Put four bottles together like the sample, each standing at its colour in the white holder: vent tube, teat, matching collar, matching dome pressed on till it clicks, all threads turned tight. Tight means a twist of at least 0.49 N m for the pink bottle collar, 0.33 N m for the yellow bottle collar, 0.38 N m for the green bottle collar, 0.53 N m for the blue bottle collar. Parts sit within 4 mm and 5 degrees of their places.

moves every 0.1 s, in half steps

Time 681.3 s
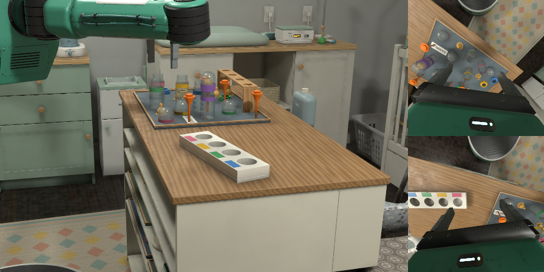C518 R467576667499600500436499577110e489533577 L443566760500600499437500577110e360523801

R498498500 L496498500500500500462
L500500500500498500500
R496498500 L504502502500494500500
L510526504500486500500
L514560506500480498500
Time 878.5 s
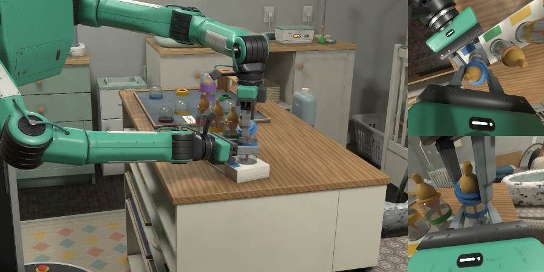C518 R533618604587514548548501412049e404592533 L528608600500600499527501596053e485548683

L500498504502546500500
L500500504502532500500
L500500504500518500500
L500498504500508498500
hold
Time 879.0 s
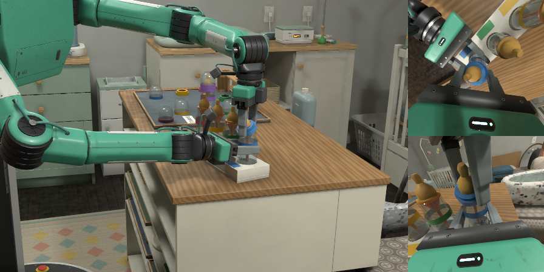C518 R533618604587514548548501412049e404593533 L528608599500600500546500589053e485547683

hold
L502498504500502500510
L500498504500502500509
hold
L498498502
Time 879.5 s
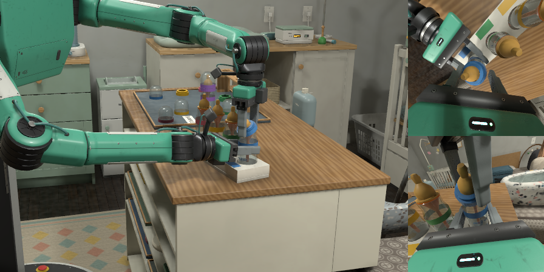C518 R533618603587513547548501412049e404593533 L528609600500600500547500588062e485547683

L498498502500484500500
L498498502500458500500
L498498502500430500500
L498498502500406498500
L498498502500406498500
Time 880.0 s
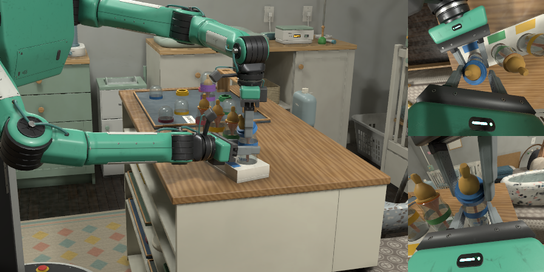C518 R533618603587513547548501412049e404593533 L528609600500600500494500600062e485548683

L498498502500424500500
L498498502500440500500
L498498500500446500500
L498498500500460500500
L498498502500480500500
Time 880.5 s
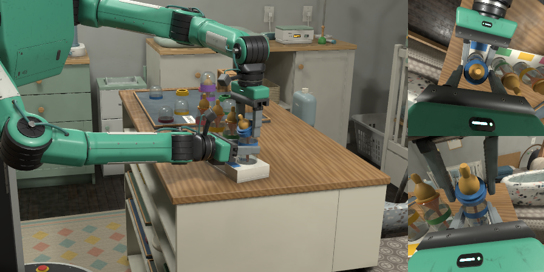C518 R533618603587513547548501412049e404593533 L528609600500600500448500586062e485548683

hold
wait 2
L496498502500500500460
L496498502500500500460
L498498502500500500460
L498498502500500500490
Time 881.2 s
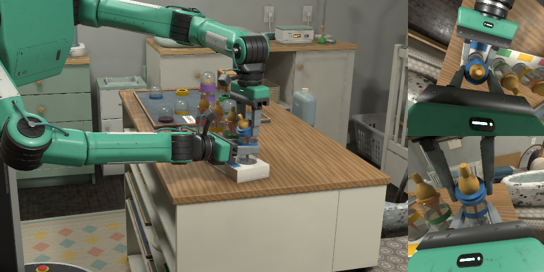C518 R533618603587513547548501412049e404593533 L528608600500600500448500585052e485548683

L498498502500504500490
L498498502500512500490
L498498502500528500500
L498498502500548500500
L498498502500562500500
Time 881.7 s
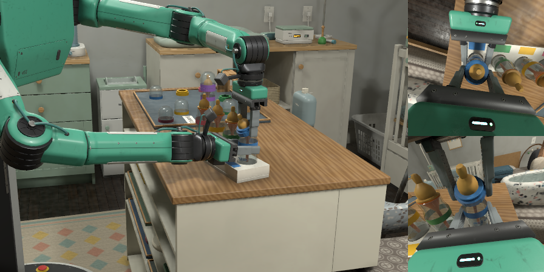C518 R533618603587513547548501412049e404593533 L528608600500600500466500594052e485548683

L498498502500566500500
L498498502500568500500
L498498502500568500500
L498498502500564500500
L498498500500556500500
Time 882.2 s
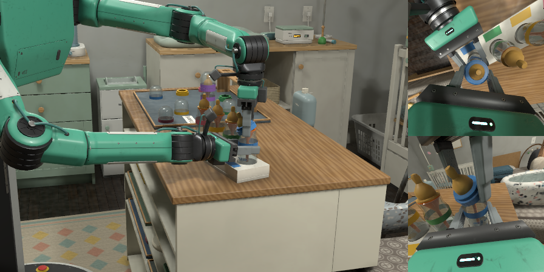C518 R533618603587513547548501412049e404593533 L528608600500600500525500597052e485547683

L498498500500544500500
L498498500500530500500
L498498502500518500500
hold
hold
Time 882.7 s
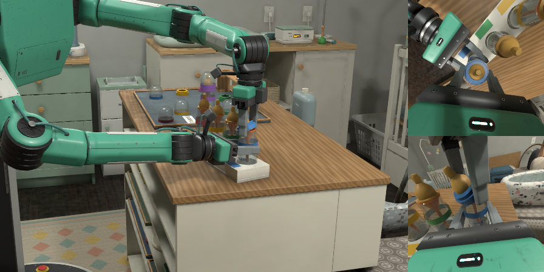C518 R533618603587513547548501412049e404593533 L528608600500600500548500588052e485546683

L498498502500492502500
L498498502500486504500
L496496502502478506500
L496496502504472508500
L496496500504468510500
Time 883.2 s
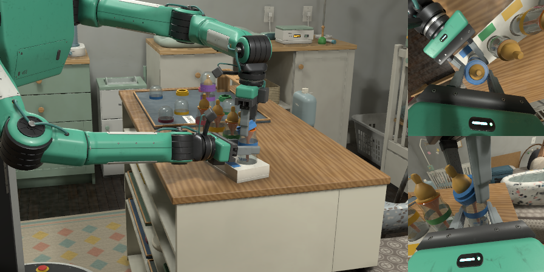C518 R533618603587513547548501412049e404593533 L528608600496600501535500594052e484547681

L496496500502466510500
L498496502502464510500
L498498502502464510500
L496498500502466510500
L496496500500466510500
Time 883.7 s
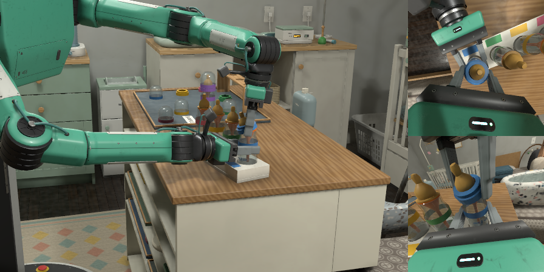C518 R533618603587513547548501412049e404593533 L528608600486599501504500600052e483547677

L498496502498466510500
L498498504498466510500
L498498502498466510500
L498498500498464510500
L498500502498464510500
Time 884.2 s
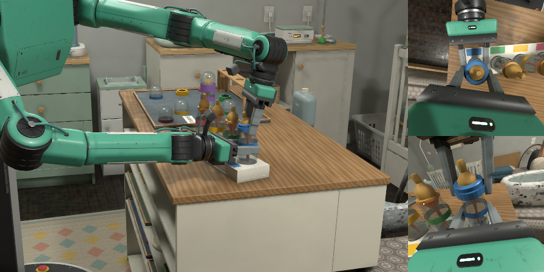C518 R533618603587513547548501412049e404593533 L528607599478597493472500596052e483549677

L498498502496466510500
L498498502496466510500
L498498502496466510500
L498498502494466508500
L498498502494466508500e500522522
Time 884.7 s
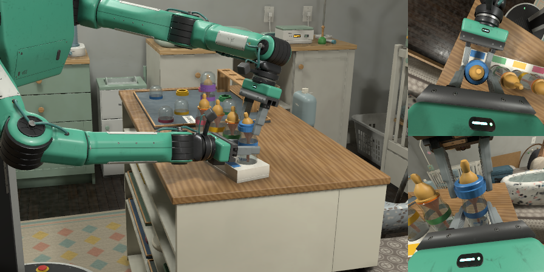C518 R533618603587514547548501412049e404593533 L528607599473594481444500583052e484551682

L496498502494464508500
L498500500492464508500
L498500500492466506500
L498500502492466506500
L498500502492464506500
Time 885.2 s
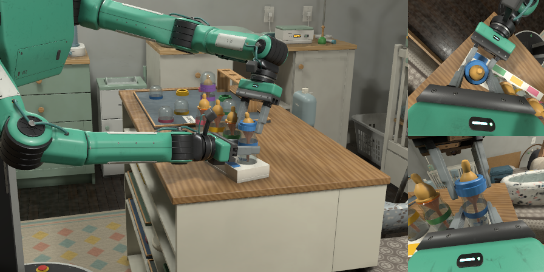C518 R533618603587514547548501412049e404593533 L528607599475591467421500561052e485556692

L498502502490466506500
L498502500490468506500
L500504500492470504500
L498504500494474502500
L498504502494482502500
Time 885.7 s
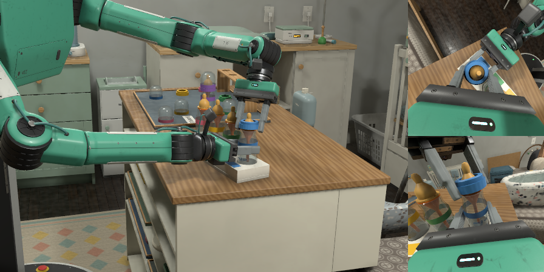C518 R533618603587513547548500412049e404593533 L529606599482587454407500536052e485560702

L496504500496490502500
hold
L496506500
hold
L496504500
L496500500504502498500
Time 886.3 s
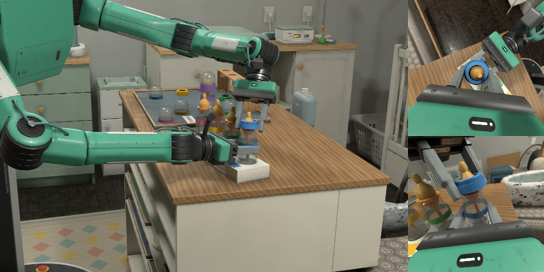C518 R533618603587513547548501412049e404593533 L528606599484586451405500531052e485561703

L498494500508502496500
L498492502514500496500
L498490504516500494500
L498492504516500496500
L498494502514500496500
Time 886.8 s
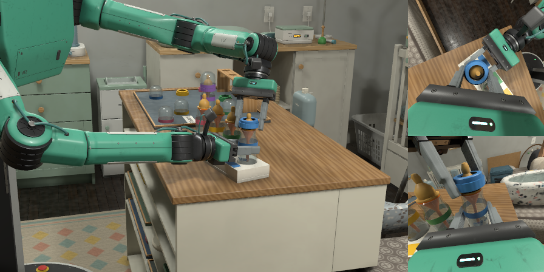C518 R533618603587513547548501412049e404593533 L528605599486591460405500532052e486557700

L498498502
hold
hold
hold
L498500500
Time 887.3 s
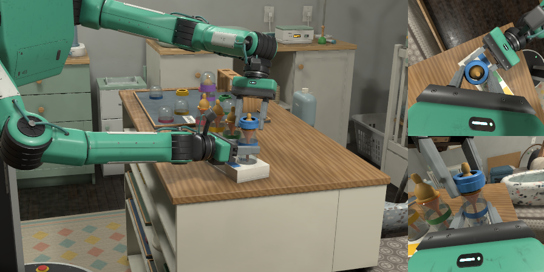C518 R533618603587514547548501412049e404593533 L528605600488593464405499531052e486556699

L496504500
L496508500
L498508502
L498508502
L498508502
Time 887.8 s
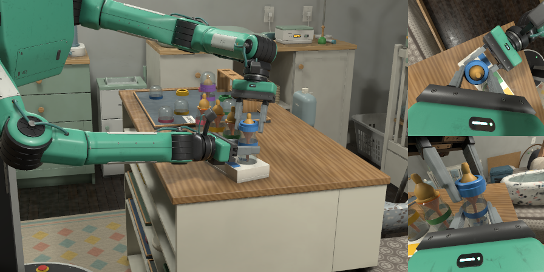C518 R533618603587514547548501412049e404593533 L528607599488593464405499531052e486557699

L498506502
L498506502
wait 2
L498504502
L496502502
L496502500
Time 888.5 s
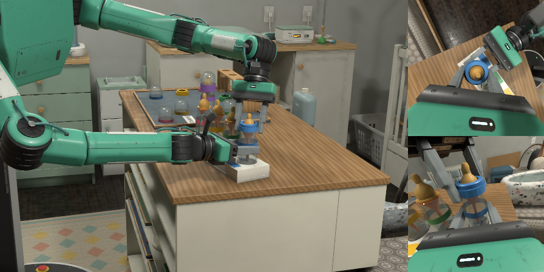C518 R533618603587513547548501412049e404593533 L528607599488592464405500531052e486557699

hold
L496502500
L496504500
hold
L498502500
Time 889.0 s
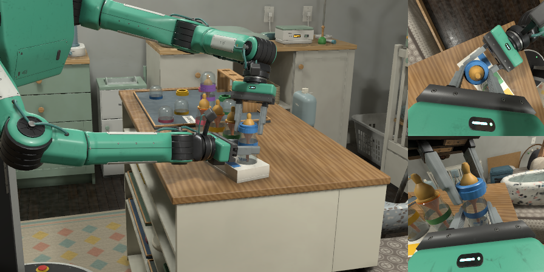C518 R533618603587513547548501412049e404593533 L528608599487593464405499531052e486557699

hold
hold
L498500500500500500514
hold
hold
hold
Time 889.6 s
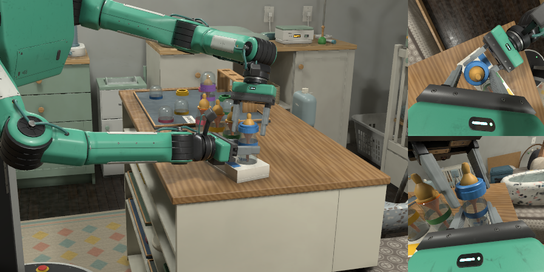C518 R533618603587514547548501412049e404593533 L528609599487593464405499532066e485557698

L496496502504500498500
L498494502510500496500
L498490502520500492500
L498488502528500490500
L496486500532500488500
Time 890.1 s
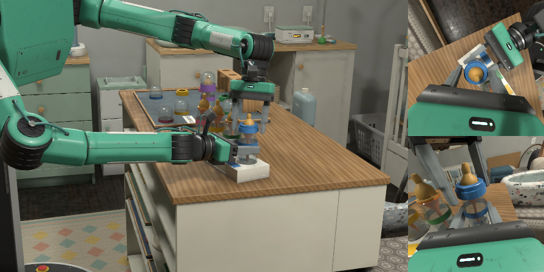C518 R533618603587513547548501412049e404593533 L528607599493598480405499531066e486553694

L498488502534500488500
L498490502530500490500
L498492502522500492500
L498496504514500494500
hold
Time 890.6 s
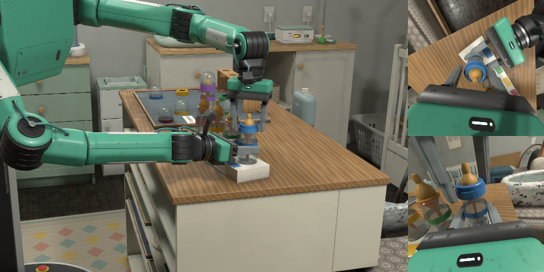C518 R533618603587513547548501412049e404593533 L528606600500600500405500531066e485546683

hold
L498498502500500500460
L498498502500500500460
L498498502498500500460
L496498502498500500490
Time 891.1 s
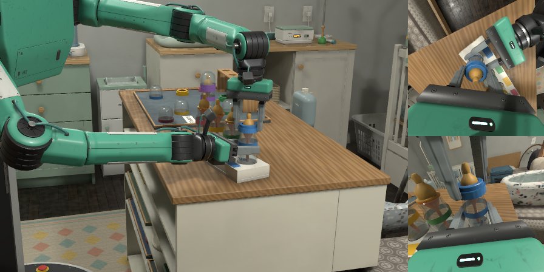C518 R533618603587513547548501412049e404593533 L528606600500600500405500531052e485546683

L496498502500502500490
L496498500500508500490
L498500500500518500500
L498500502500538502500
L498500502500560502500
